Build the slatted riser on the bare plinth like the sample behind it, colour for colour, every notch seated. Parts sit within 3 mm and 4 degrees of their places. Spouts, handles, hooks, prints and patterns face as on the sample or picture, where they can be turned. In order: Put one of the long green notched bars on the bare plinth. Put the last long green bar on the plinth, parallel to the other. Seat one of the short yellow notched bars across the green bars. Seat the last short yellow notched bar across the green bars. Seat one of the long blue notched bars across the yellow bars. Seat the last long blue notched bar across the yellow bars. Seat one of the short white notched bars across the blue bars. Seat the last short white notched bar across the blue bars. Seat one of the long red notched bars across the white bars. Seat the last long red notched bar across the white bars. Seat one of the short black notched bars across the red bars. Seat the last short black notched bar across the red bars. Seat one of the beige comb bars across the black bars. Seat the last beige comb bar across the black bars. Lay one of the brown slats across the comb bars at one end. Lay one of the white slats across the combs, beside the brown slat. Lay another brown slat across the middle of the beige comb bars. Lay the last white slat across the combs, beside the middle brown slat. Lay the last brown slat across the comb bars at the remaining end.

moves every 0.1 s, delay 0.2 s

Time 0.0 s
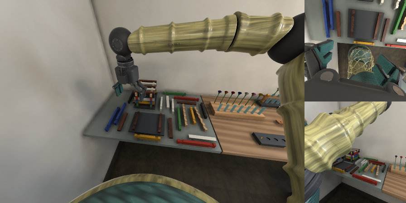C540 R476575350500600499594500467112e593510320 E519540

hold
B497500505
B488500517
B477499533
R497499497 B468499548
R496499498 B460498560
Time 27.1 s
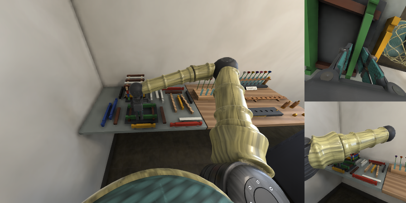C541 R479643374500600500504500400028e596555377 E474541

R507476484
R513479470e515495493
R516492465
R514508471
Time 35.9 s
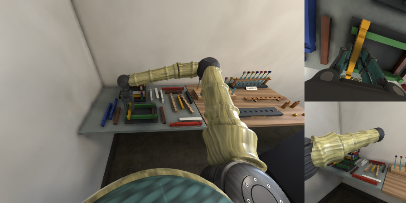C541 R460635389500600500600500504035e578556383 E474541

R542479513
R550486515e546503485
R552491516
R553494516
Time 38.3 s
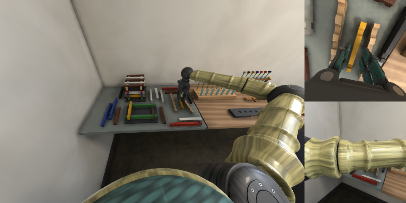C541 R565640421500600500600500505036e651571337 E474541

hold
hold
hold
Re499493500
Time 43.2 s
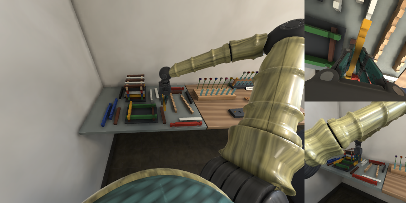C541 R520630398501600501600499504015e613515352 E474541

R472507485e475495511
R483508491e485499508
R492508496e492501505
R497505499e498502502
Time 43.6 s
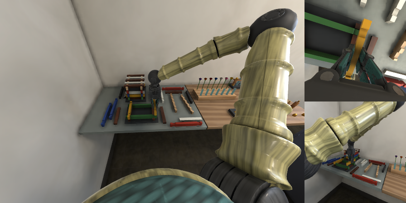C541 R506633391501600500600499504015e601511358 E474541

Re500502501
hold
hold
R500502501
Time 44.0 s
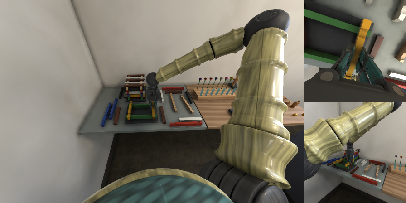C541 R504635390500600500600500504015e600512358 E474541

R500504501500501500500
R500506501
R500508500
R500509500
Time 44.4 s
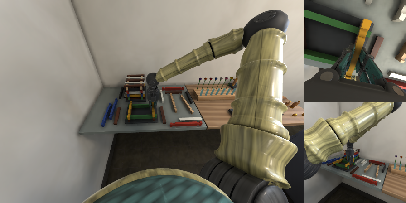C541 R504636391500600500600500503015e600513359 E474541

R500508500
hold
R500501499
hold
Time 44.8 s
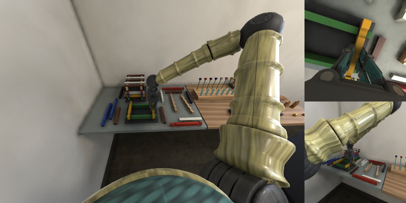C541 R504639391501600500600499503016e599514360 E474541

hold
R500501500500500500512
hold
hold
hold
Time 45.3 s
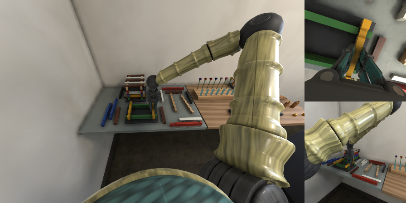C541 R505640391501600500600499503026e599514360 E474541

R499493499
R497481499
R488473501
R474471503e481484499
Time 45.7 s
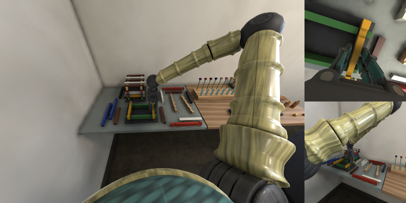C541 R504636391500600500600500503028e600513359 E474541

R461476504500500500497
R452484504500500500497
R449493505
R448498506
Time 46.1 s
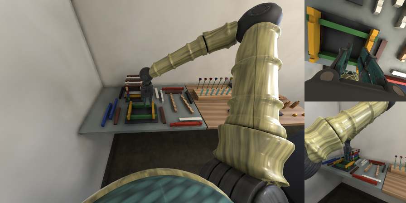C541 R489626392500600500600500503025e588507361 E474541

R447501505
R448503505e451502510
R448505505e450504509
R449507505e452508509
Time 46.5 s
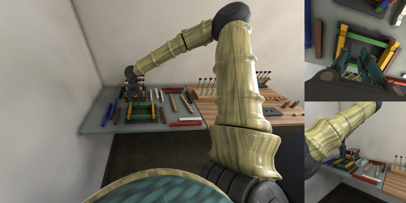C541 R466626395501600500600499503025e566507366 E474541

R449509506e452511509
R449511505500500501500e453513508
R450513505e454515506
R450515505e454518505
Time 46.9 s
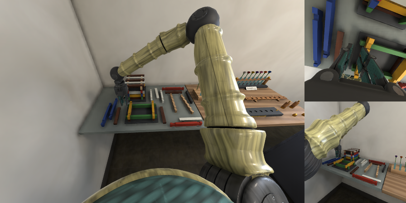C541 R444630397501600500600499503025e544512370 E474541

R457516505e459518504
R466516504
R477514503
R488511502
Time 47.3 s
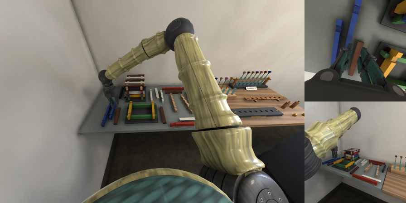C541 R425637399501600500600499503025e526519372 E474541

R496507501
R499503501
hold
hold
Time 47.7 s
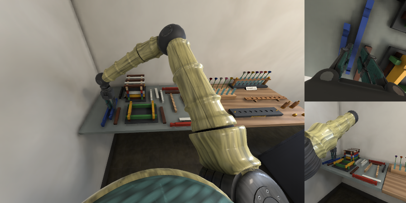C541 R422640400500600500600500503025e523522373 E474541

hold
R500510500
R499521501
R498523501
R499517500500500500484
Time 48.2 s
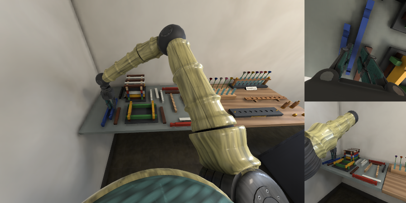C541 R422643400500600500600500503025e522525374 E474541

R500509499
hold
R500502500
hold
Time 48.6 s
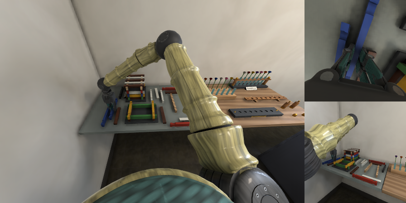C541 R421649401500600500600500503016e521528375 E474541

hold
R500488500e501491496
R500473500e505483494
R500456499e510478492
R500449499500501500500e512476491
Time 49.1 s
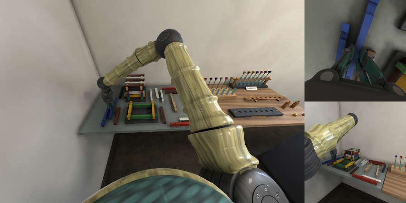C541 R422644400500600500600500503016e522524373 E474541

R501447500500503500500e512475490
R501448500500506500500e511475489
R504457500499512499500e508477488
R506464501499517500500
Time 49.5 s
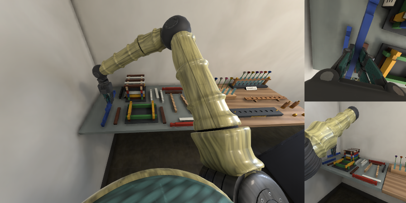C541 R422622400500600501600500499016e527513369 E474541

R509468501500518500500
R513469501500518500500
R518473500500519499500
R523477501500519499500e517479488
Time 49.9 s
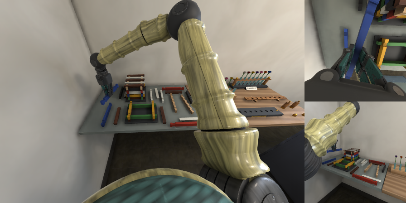C541 R426607401500600500596500473016e532504364 E474541

R527486502500518500500e520481489
R531493502500518500500e523485491
R533500502500519500500e522488492
R532505502500519500500e521490493
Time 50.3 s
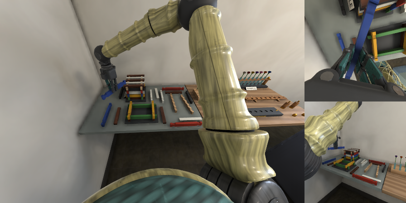C541 R437601401500600500585500447016e540496359 E474541

R531510502500518500500e518492494
R530513502499518499500
R529514502499519499500
R528517502500519500500
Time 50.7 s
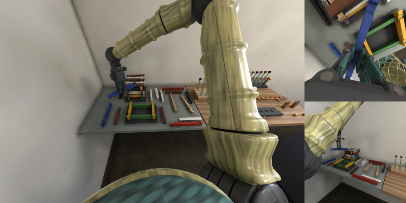C541 R451604402500600500567500426016e549493357 E474541

R527519501500518500500
R527519501500518500500e507495495
R525520502500519499500
R524521501500519499500
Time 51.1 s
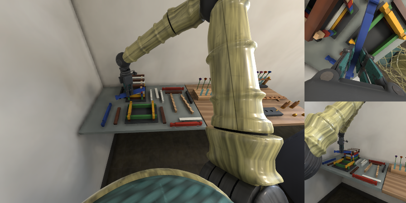C541 R463612403499600500543500410016e554491355 E474541

R523523501500518500500
R523524501500518500500
R519522501501515500500
R513519501501512499500e493499500
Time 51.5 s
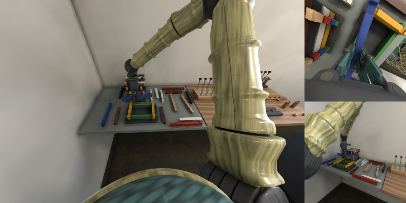C541 R474622404500600499516500401016e555491355 E474541

R508514500500507499500e492500501
R504510500500503500500
R502505500500501500500
R501502500
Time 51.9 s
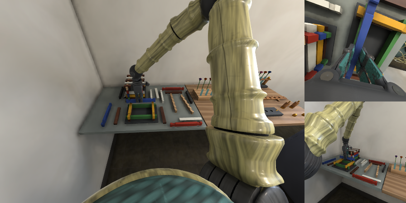C541 R478629404500600500504500400016e553491355 E474541

hold
hold
R500499501500501499500
R501500501500501497500
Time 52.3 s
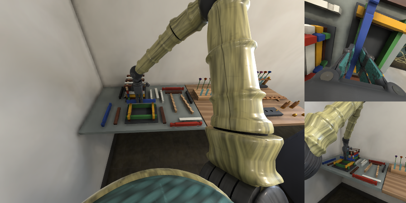C541 R478630404500600500504500400016e553491356 E474541

R500501501500501497500
R500503501
R500505500500500499500
R500508500
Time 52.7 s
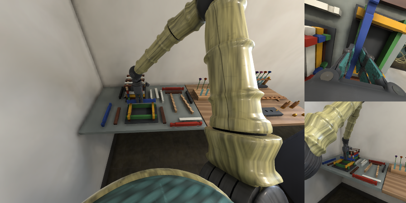C541 R478630405503600500503500400016e551491356 E474541

R500509500
R500508499
R500504499
hold
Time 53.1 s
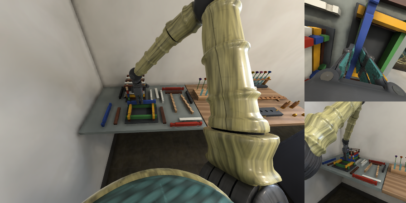C541 R478634405504600500503500400016e549493357 E474541

hold
R500501499500500499512
hold
hold
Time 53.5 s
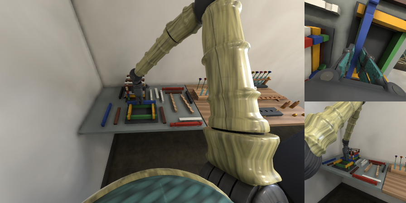C541 R478634405503600500503500400019e549493357 E474541

hold
R499498500
R498489499
R494480498500499500510e501491492
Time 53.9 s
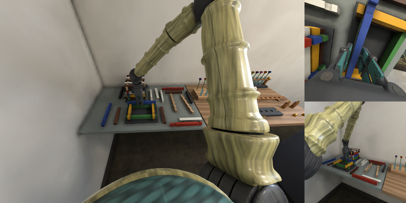C541 R478634405504600500503500400028e549493357 E474541

R484479495500493500500
R475484492500486500500
R471492491500482500500
R471496492500480500500
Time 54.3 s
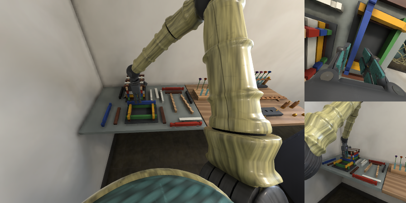C541 R472626403504600500513500401038e548491355 E474541

R472497491500480501500e489506504
R472498491500481501500
R472500490500481501500
R472501491500481501500
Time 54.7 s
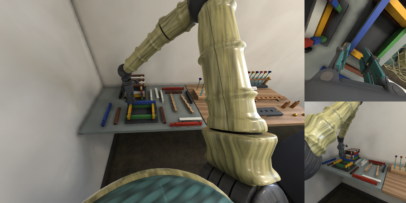C541 R460625399503600501542500409038e543493357 E474541

R472502492500481501500
R472502491499480501500e485510507
R472503490499480500500e484510507
R472504491500481500500e485512507
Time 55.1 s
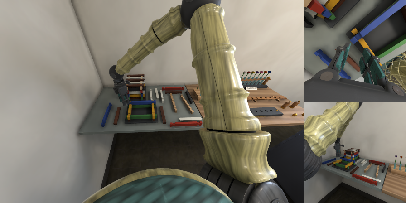C541 R447626395502600501566500425038e538498360 E474541

R472505492500481501500e485514507
R472505491500480501500
R472505491500480501500
R472507491499481501500
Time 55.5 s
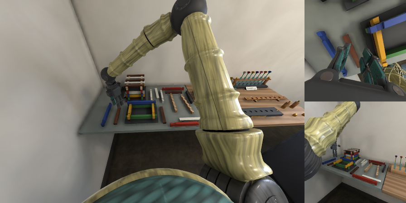C541 R435628392501600501585500448038e531503363 E474541

R473509491499481500500
R474509492500481500500e481514505
R474510491500481501500e481514504
R474511492500481501500
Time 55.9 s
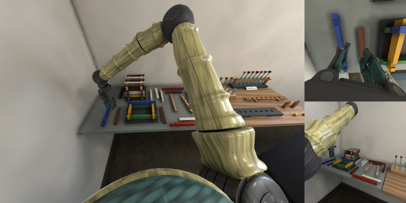C541 R423631388501600501597499475038e523510366 E474541

R479513493500483500500
R483514495500486500500
R489512496500492501500
R495510498500496501500
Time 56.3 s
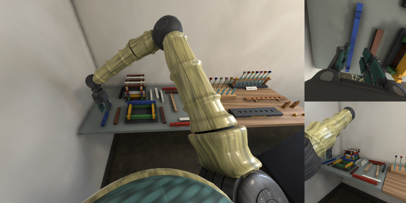C541 R414637385501600500600499500038e516517368 E474541

R498506499
hold
hold
hold
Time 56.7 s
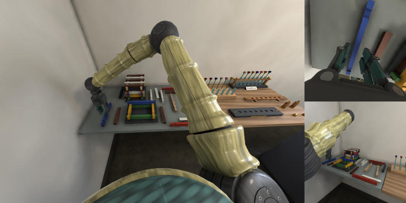C541 R412640384500600500600500504038e515520369 E474541

R500511501
R500521501
R500523500e492511503
R500516500500500500471e493507501
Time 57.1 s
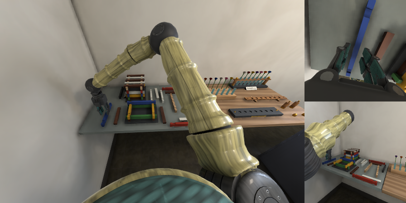C541 R412644385500600500600500504038e513522370 E474541

R500509499
hold
R500501500
hold
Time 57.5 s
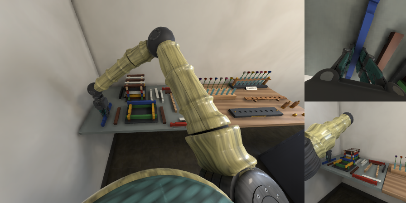C541 R412649385500600500600500503016e512524371 E474541

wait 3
R500488500
R501474500500501500500
R506464499500506500500
R511463498500512500500e514473491
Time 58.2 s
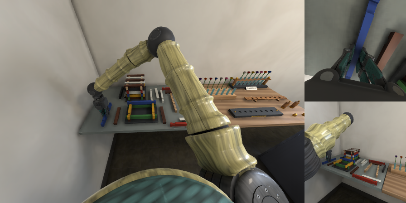C541 R413646385500600500600500503016e514522370 E474541

R515469498499515499500e515473490
R519475497499517499500e516475490
R522481497500518500500
R524483496500518500500
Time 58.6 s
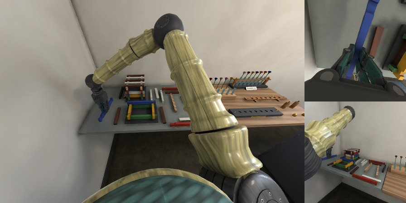C541 R418632384500600500599500485016e521511366 E474541

R527486496500518500500
R527489496500518499500
R528491496500518499500e517480489
R527492496500518500500e517480488
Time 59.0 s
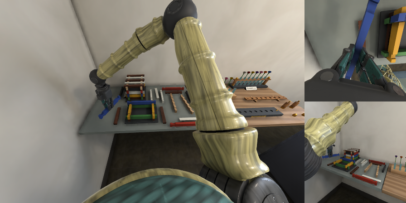C541 R429625382499600500591501459016e530502362 E474541

R529493496500518500500e519481488
R529494495499518500500e518483488
R529495495499518499500
R529496496500518499500
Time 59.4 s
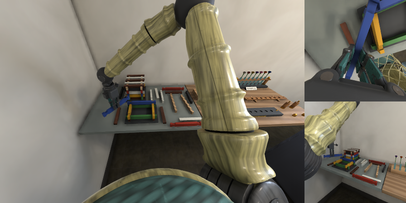C541 R441622381499600500577501436016e537493357 E474541

R529498496500518499500
R529499495500518500500
R529501496500518500500
R529502496500518500500e511486486
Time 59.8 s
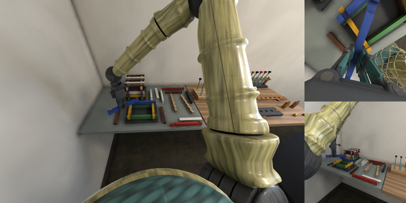C541 R454621379500600500556500417016e545487352 E474541

R529503495500518499500
R529503495500518499500
R528506496500518499500
R527508496500518500500
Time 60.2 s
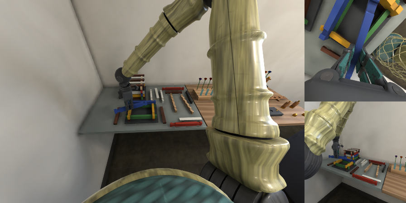C541 R466622377500600500531500405016e550481346 E474541

R522510496500515500500e500493492
R516511497500511500500e496495495
R510511498500507499500e494499499
R505509499e495501501
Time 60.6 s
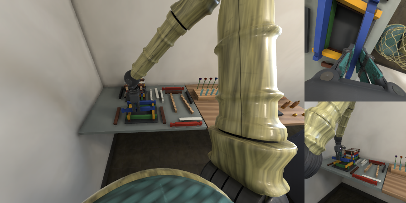C541 R477626375500600500508500400016e550478343 E474541

R502505500500501500500e496501501
hold
R500500499
R500500499
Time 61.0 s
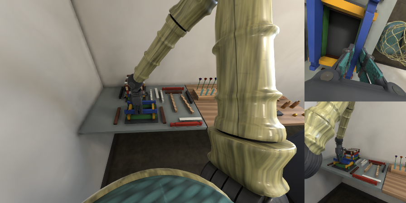C541 R479629375500600500503500400016e549479343 E474541

hold
hold
R500502500500500498500
R500506500500500496500
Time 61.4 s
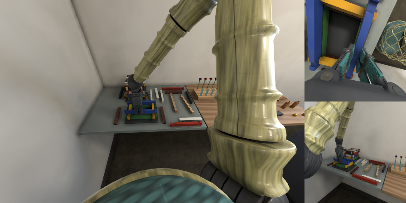C541 R479629375500600500503500400016e549479343 E474541

R499508500
R499509499
R500508499
R500508500
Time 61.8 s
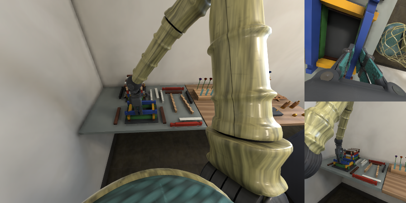C541 R479632375503600500503500400016e545480344 E474541

R500505500
hold
hold
R500500500500500499512
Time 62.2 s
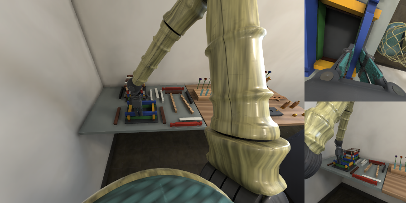C541 R479634375502600500503500400016e544481345 E474541

hold
hold
hold
R500496500
